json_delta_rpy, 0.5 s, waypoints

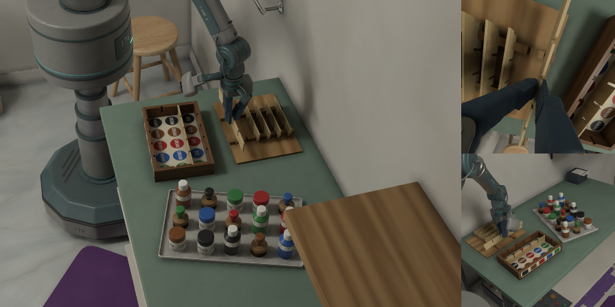R 611 -265 64, 0 0 -100, -85 -53 0, 3. Base. Camera 953 -1713 1432, -16 68 -72, 96 26 4

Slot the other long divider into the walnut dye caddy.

{"arm": {"position": {"x": -57.6, "y": -40.3, "z": 31.1}, "rotation": {"roll": 0.8, "pitch": 0.4, "yaw": -1.4}, "grip": 0.00}, "base": {"forward": 0.1, "left": 0.1, "turn_left": 0.0}}
